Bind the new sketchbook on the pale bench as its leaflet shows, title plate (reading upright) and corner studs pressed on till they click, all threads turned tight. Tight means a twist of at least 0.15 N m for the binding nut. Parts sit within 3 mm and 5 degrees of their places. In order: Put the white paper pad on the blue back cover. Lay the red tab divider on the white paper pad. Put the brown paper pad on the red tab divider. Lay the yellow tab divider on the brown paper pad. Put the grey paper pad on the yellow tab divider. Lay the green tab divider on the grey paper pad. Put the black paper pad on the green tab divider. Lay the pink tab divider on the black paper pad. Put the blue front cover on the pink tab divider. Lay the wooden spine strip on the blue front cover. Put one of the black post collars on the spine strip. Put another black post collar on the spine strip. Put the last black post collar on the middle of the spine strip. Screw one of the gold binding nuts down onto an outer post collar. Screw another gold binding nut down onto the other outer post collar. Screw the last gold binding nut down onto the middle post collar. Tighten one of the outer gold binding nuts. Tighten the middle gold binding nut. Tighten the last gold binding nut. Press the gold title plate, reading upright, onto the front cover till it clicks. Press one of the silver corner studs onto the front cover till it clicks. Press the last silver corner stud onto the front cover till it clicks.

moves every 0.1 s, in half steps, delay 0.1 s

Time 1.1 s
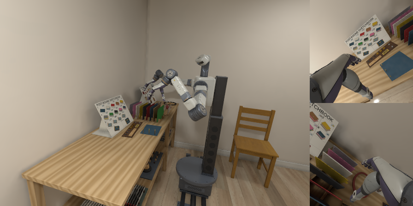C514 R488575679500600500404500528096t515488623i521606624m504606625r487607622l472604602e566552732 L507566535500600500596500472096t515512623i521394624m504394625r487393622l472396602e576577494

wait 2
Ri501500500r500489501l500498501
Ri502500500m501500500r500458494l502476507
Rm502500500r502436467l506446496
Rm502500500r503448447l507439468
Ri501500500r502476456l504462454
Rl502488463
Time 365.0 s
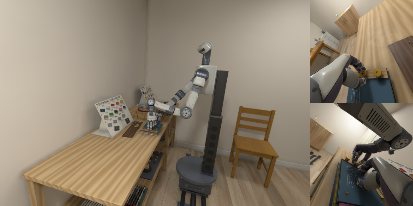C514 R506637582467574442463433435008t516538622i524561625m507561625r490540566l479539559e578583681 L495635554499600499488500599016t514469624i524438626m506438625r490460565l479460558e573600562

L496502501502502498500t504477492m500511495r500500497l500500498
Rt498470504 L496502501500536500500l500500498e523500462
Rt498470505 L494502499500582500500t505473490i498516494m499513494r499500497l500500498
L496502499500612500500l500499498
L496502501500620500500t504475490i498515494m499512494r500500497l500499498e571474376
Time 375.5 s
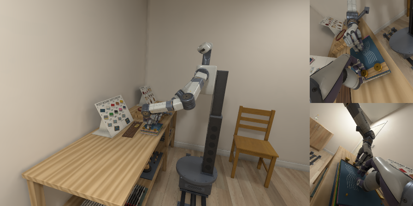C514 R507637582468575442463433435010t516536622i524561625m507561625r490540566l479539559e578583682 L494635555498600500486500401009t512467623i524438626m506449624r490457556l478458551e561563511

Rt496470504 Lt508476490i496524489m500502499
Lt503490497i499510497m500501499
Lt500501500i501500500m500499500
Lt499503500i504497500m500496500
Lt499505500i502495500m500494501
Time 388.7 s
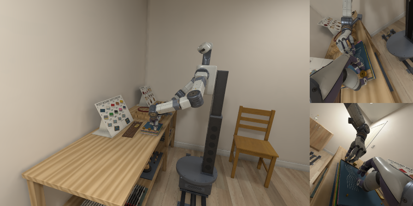C514 R507636582467574442463433435011t516536622i524561625m507561625r490540566l479539559e578583681 L508635551500600500491500400020t518471623i523435625m504437624r490457556l478458550e571555502

L498500498502408500500
L496500501502434502500t497500501m502498501r500503510l501503509
Rt496469503 L494502501500452500500t497496500i500502500m502500501r500502508l501503507
L496504501500458500500t497497500r500500503l501501503e487452492
Rt497469504 L496502499500460500500t498502501i501498501m501497501r500500502l500500502
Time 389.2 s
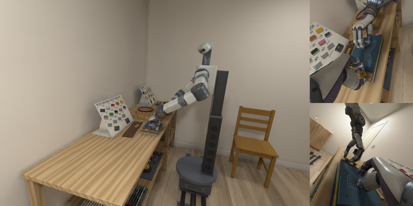C514 R507637582467574442463433435010t516536622i524561625m507561625r490540566l479539559e578583682 L508635550500600500551500414020t516471624i523436625m506436625r490460564l479461557e575542495

Rt496469504 L496502499500460500500i501503501m500503501r500501503l500500503
L496502501502472500500t500501500i500504500
L496502501502488500500i500507500m500505500r500500502
Rt496470504 Li500507500m500506500
Lt500494499i499503499m500503499
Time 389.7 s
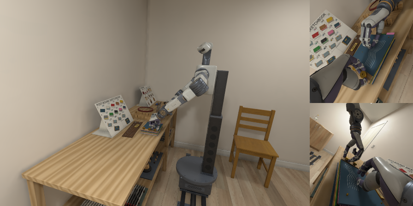C514 R507637582467574442463433435010t516537622i524561625m507561625r490540566l479539559e578583681 L508635551500600501569501428019t515473624i524439626m506439626r490460566l479461560e572534495

L498504498t502479494i498509496m500509495r500500498l500500498
R495528507 Lt504465486i497515492m499515491r500500497l501500497
Lt504464484i497518492m499517491
Lt503473490i497514495m499512494r500500497l501499497
Lt503475490i496513495r500500497
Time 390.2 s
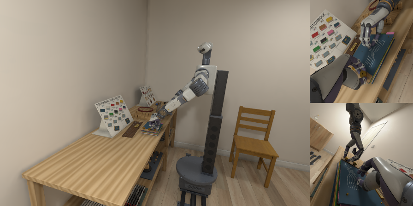C514 R507637582467575442463433435009t516537622i524561625m507561625r490540566l479539559e578583681 L508635550500600500569500428014t515469624i525441625m505441625r490460564l479461557e572534495

Ll500500498
Lr500500497l500500498
hold
Lt503475491r500499497l500499498
Rt496469504
Lr500499498l500499498
L496502499500510500500
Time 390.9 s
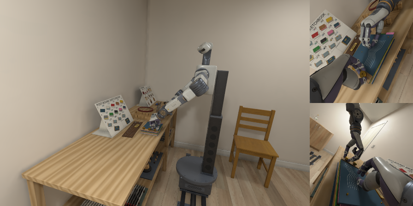C514 R507637582467575442463433435009t516538622i524561625m507561625r490540566l479539559e578583681 L508635550500600500569500428014t515470624i523440625m505441625r490459558l479459553e572534495

L496504499500520500500
L494504499500528500500r500499499l500499499
L496502499500528498500t502473489i498515494
L496502499500530498500t501472489
L496502501500530500500t500469487i497517493m501513494r499499499
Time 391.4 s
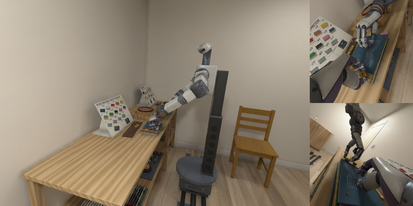C514 R507637582467575442463433435009t516538622i524561625m507561625r490540566l479539559e578583681 L508635550500600500557500418014t517470624i523440625m505441624r490458557l478458551e573537495

L498502500500530500500t500466485i496519492m501514493
L498502500500530500500t500464483i496520491m500515492
L498502500500530498500r500499500
Rt495468504 L498502498500528498500t499464483
L496502499500522500500
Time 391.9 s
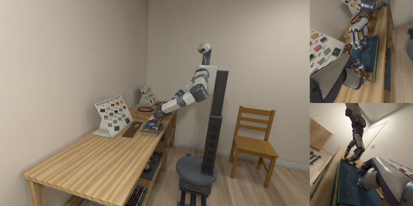C514 R507637582468575442463433435009t516538622i524561625m507561625r490540566l479539559e578583681 L508635550500600500534500406014t518470624i523439625m505442624r490458556l478458551e574544496

L496502499500516500500
L496502499500512500500
L496502501500510498500t497465484
Rt495467503 L498502500500510500500
L498502500500510500500
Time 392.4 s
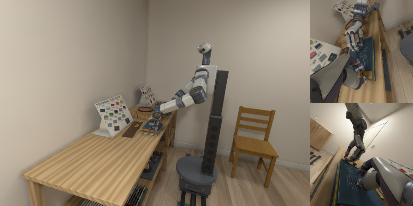C514 R507637582468574442463433435009t516537623i524561625m507561625r490540566l479539559e578583682 L508635550500600500521500402013t519469624i523439625m504442624r490457556l478458551e574547498

L498502498500512500500
Rt495466503 L498502500500512498500t494465484m501514493
L498502500500512498500
L498502500500512498500
L498504498500512500500t492465483m500514493
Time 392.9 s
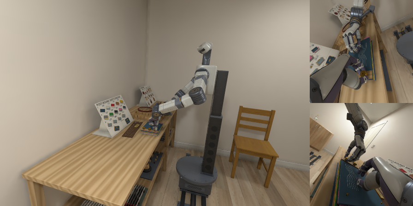C514 R507637582468574442463433435009t516537623i524561625m507561625r490540566l479539559e578583682 L508635551500600500513500401014t520470624i522439625m505442625r490457556l478458551e573549499

Rt495465502 L495504497500510500500
hold
Rt495464502
Rt495465503 L495502497500502500500t491465483i498519492
hold
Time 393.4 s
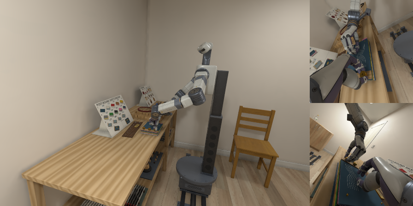C514 R507637582467574442463433435010t516536622i524561625m507561625r490540566l479539559e578583681 L508635551500600500507500400014t519470624i522440625m506441625r490457556l478458551e573550499

Rt495466503
Rt495467503 L493504497500496500500
L493504497500486500500
Rt496468504 L493502497500482500500t494480493i500511496m499509496
Lt500498500i500501500m500501500
Rt496469504 Lt501502500i499498500m500499500
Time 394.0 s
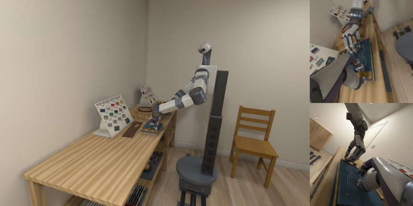C514 R507637582467574442463433435010t515536622i524561625m507561625r490540566l479539559e578583681 L508635551500600500515500401015t517470624i522440625m506440626r490457556l478458551e574549498

Lt501504500i499496500m501497500
Lt499504500i500495500m500493500r500501502l500501501
L496504499t497503500i501495500m500493499r500503503l500502503
Lt497501500m500496499r500503504l501502506
Lt498499500i501499500r500501506l501501503
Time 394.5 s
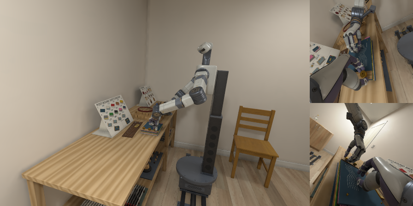C514 R507637582467574442463433435009t516537622i524561625m507561625r490540566l479539559e578583681 L508635550500600500516500401026t518475624i522434625m506433626r490458558l478459552e574549498

L496502499t499500500i501500500r500500505
L496496499t499500500r500501503l500500502
L496488499t499501500i500498500m500499500r500500502
L496480499r500500502
L492480501500494498500t500501500l500500502
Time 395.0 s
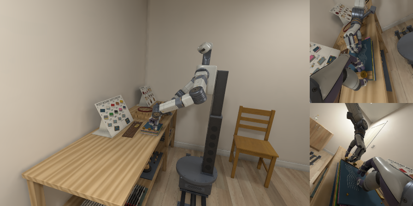C514 R507637582467574442463433435009t516537622i524561625m507561625r490540566l479539559e578583681 L508634550500600500516500401027t515475624i524432625m507432625r490460564l478460557e574548498

L484488502500480498500e495474493
L475496506500466500500r500500501
L465500509500454500500l501501501
L459502508500446500500
Rt496469504 L455502509500442500500
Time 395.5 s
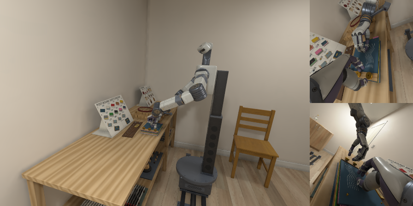C514 R507637582467574442463433435009t516537622i524561625m507561625r490540566l479539559e578583681 L504630552500600500535500406029t515475624i523431625m507431625r490460566l478460559e572542497

L457500508502446500500
L465500509502456500500
L475500506502470500500
hold
Rt496468503 L494504499500496500500
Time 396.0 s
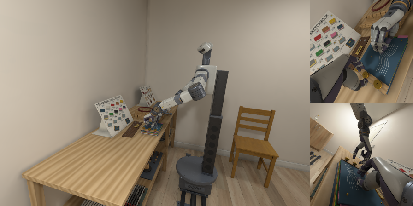C514 R507637582467574442463433435009t516538622i524561625m507561625r490540566l479539559e578583682 L496630554500600500569500428029t515475624i523431625m507431625r490460566l479461560e570542497

Rt496467503
hold
hold
L498514498m500499500
L500522498t500496500i500502500m500501500r500500499l500500499
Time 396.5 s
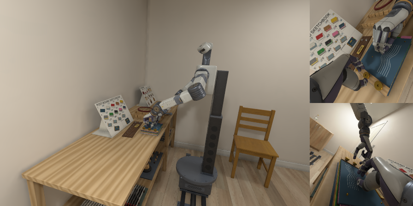C514 R507637582467574442463433435009t516537622i524561625m507561625r490540566l479539559e578583681 L495630554500600500570500429029t515475624i523431625m507431625r490460566l479461560e570542497

L500528498t500500501i501500500m500499500r500499500l500499500
L497524496t500493498i500504499m500503499r500499499l500500499
L495520497t500499500i500501500m500499500r500499500l500500501
L494512499t500495500i500504500m500504501
L496508501t500503501i500503501
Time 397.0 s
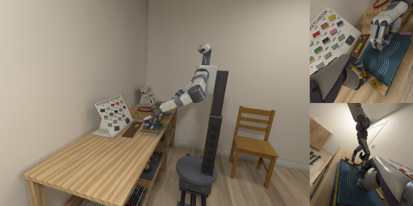C514 R507637582467574442463433435009t516537622i524561625m507561625r490540566l479539559e578583681 L496635554500600500570500429024t515471624i524433625m507432624r490459566l479461559e571546498

Li500504500m500504500r500501500
Li500505500m500506500
Li500506500
Li500501500m500505500
Rt495468504 Lt501490498i499504498m499503498l500500499
Lt502477493i498510496m499509495r500500498l501500497
Lt504465485i497517493m499515491r500500497
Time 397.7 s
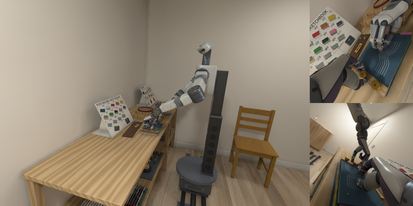C514 R507637582467574442463433435009t516537622i524561625m507561625r490540566l479539559e578583681 L496635554500600500570500429019t515473624i524438626m506438626r490460566l478461560e571546498

Lt504464483i497519492m499518491r500500497
Lt502471489i497516494m499515493r500500497l501500497
Lt500476491i497514495m500513494r500500497
Rt496467503 Lr500500497
Lt501472488i498516494m500515493r500500497l500500498
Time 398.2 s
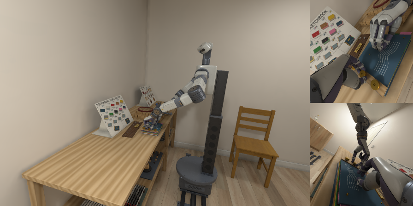C514 R507637582467574442463433435009t516537623i524561625m507561625r490540566l479539559e578583682 L496635554500600500570500429015t517469624i523439625m505438625r490460561l479461555e571546498

Rt495466503 Lt500473489l500500498
Lt500472488r500499497l500500498
L495502497500506500500t501467485i497518493m499517492l500499498
Rt495465503 L495502497500516498500t501466484i496519492m499518491
L493504497498526498500r499499499
L494502499500530500500l500499499
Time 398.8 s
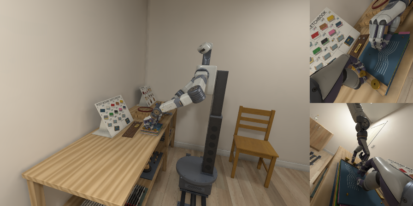C514 R507637582467574442463433435009t516537622i524561625m507561625r490540566l479539559e578583681 L496635554500600500567500426014t517468624i525439625m506438625r491460557l479460552e571547499

L496502499500530500500t499466484i497520492r499498499
Rt495464502 L496502499500530500500
L496502499500530500500
L498502498500530500500t495466483m499516492r500499499l500499500
Rt495465503 L498502498500526498500
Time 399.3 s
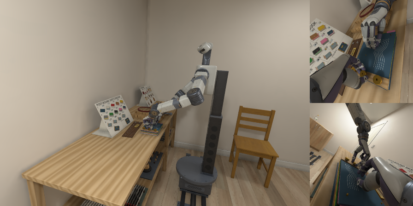C514 R507637582467574442463433435010t516536622i524561625m507561625r490540566l479539559e578583681 L495635554500600500547500412014t521468624i524438625m506440624r490458556l478459551e570551501

L496502499500520498500
Rt496466503 L496502499500514500500t492468485
Rt496467503 L495502497500512500500
Rt496467504 L493502497500510500500
Rt496468504 L494502499500510500500t491468484
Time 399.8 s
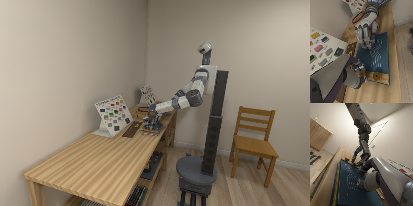C514 R507637582467574442463433435010t516536622i524561625m507561625r490540566l479539559e578583681 L496635554500600500533500406012t522467623i525440625m504440624r490457556l478458551e569554502

L494502499500510500500
Rt496469504 L494502499500510498500t490467484
L494502499500510498500
L496502501500510500500t496468485
L496502501500512500500
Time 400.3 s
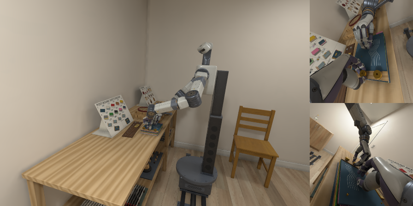C514 R507637582467574442463433435009t516537622i524561625m507561625r490540566l479539559e578583682 L496635554500600500525500403012t514467623i525439625m504440624r490457556l478458551e568556504

L496502501500512500500
L496504501500512498500
L496504499500498500500
Rt496467503 L496504499500494500500
Lt499467485i495520491m501514493
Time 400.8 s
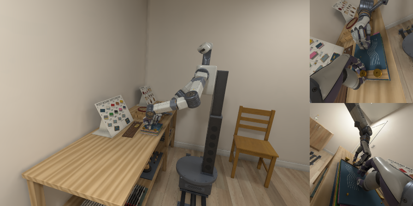C514 R507637582467574442463433435009t516537622i524561625m507561625r490540566l479539559e578583682 L495635554500600500519500402013t513468623i525439625m504441624r490457556l478458551e567557505

hold
hold
L496502499500496500500
L496502499500492500500t500474490i498517494m501511495
Rt497467504 Lt500491497i500506498m501504498
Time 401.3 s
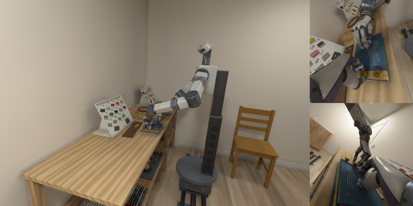C514 R507637582467574442463433435009t516537622i524561625m507561625r490540566l479539559e578583681 L496635554500600500523500403014t512468623i523438625m504440625r490457556l478458551e568556504

Rt497468504 Lt500501500i500499500m500499500
Lt500503500i499496500m499497500
Lt500505500i499495500m499495500
Lt501504500i499495500m501495500r500502504l501502503
Lt502503500m502496500r500501503l501503504
